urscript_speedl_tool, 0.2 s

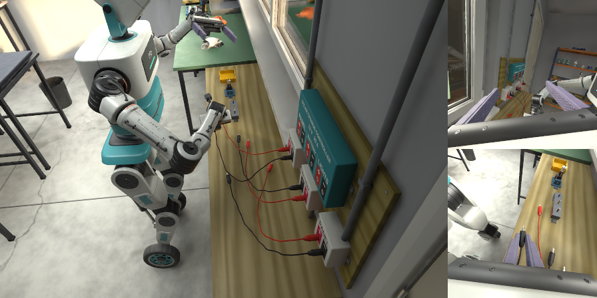R -111 866 1080, -13 79 59, 97 -1 23, 16. L -56 492 1199, 39 7 -92, -87 -32 -39, 128. Base. Camera 948, -5 68 73, 100 7 0

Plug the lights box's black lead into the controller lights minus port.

speedl(in_tool([-0.118, 0.016, -0.208, 0.00, 0.00, 0.00]), a=5) # right
rq_move(255) # right
speedl(in_tool([0.000, 0.000, 0.000, 0.00, 0.00, 0.00]), a=5) # left
rq_move(0) # left
set_base([0.000, 0.000, 0.00])
